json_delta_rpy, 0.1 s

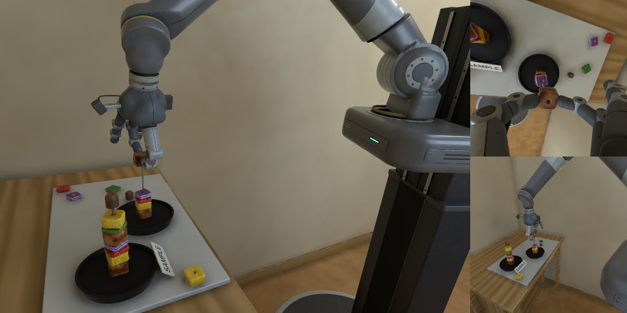R 679 0 182, 10 -18 -98, 49 -85 20, 29, tips 0 -28 158, 30 107 170, 0 25 160, -30 107 170. Base. Camera 548 671 443, -13 -93 -35, -99 11 7

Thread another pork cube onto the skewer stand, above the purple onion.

{"arm": {"position": {"x": 0.1, "y": 0.0, "z": -13.4}, "grip": 0.09}}
